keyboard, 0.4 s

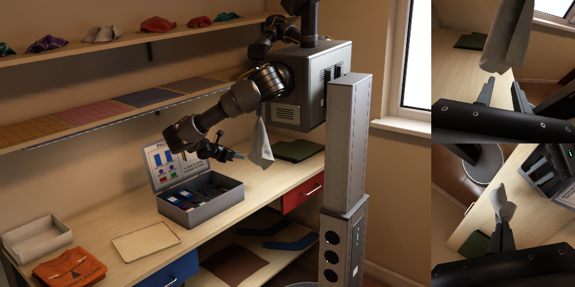R 165 588 1863, 0 100 0, -99 0 -13, 2. L 61 761 1774, 77 41 48, 53 0 -85, 34. Base. Camera 1746, -3 36 93, 100 7 0

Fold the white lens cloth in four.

R> a2 w1 q16 L> d6 r2 w2
